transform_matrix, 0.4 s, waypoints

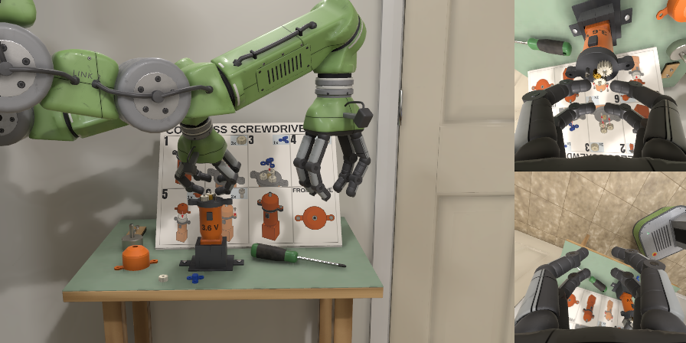R 489 -435 210, 0 0 -100, -88 48 0, 33, tips 18 -24 147, 18 24 147, -18 24 147, -18 -24 147. L 550 -128 155, 46 18 -87, -36 93 0, 23, tips 18 20 131, 18 -20 131, -18 -14 130, -18 14 130. Base. Camera -253 -808 418, 80 56 -21, 57 -82 -1
right matrix: -0.476 -0.879 -0.002 0.489 -0.879 0.476 0.001 -0.435 -0.001 0.002 -1.000 0.210; gripper: 0.033; thumb: 0.018 -0.024 0.147; index: 0.018 0.024 0.147; middle: -0.018 0.024 0.147; ring: -0.018 -0.024 0.147
left matrix: -0.811 -0.355 0.464 0.550 -0.309 0.935 0.175 -0.128 -0.496 -0.001 -0.868 0.155; gripper: 0.023; thumb: 0.018 0.020 0.131; index: 0.018 -0.020 0.131; middle: -0.018 -0.014 0.130; ring: -0.018 0.014 0.130
base: 0.000 0.000 0.000

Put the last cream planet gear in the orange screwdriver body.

left matrix: -0.853 -0.271 0.446 0.500 -0.229 0.962 0.146 -0.138 -0.469 0.022 -0.883 0.164; gripper: 0.025; thumb: 0.018 0.021 0.131; middle: -0.018 -0.020 0.130; ring: -0.018 0.020 0.130
